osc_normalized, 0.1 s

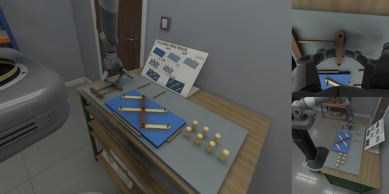R 616 316 45, 5 -1 -100, 99 -15 5, 24, tips 0 -25 158, 30 125 157, 0 22 160, -30 123 159. Base. Camera 67 -306 493, 69 46 -56, 59 -80 6

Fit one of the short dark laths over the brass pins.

[0.000, 0.000, -0.032, 0.000, 0.000, 0.000, 0.69, 0.000, 0.000, 0.000, 0.000, 0.000, 0.000, 0.000, 0.000, 0.000, 0.000, 0.000, 0.000, 0.000, 0.000, 0.000]
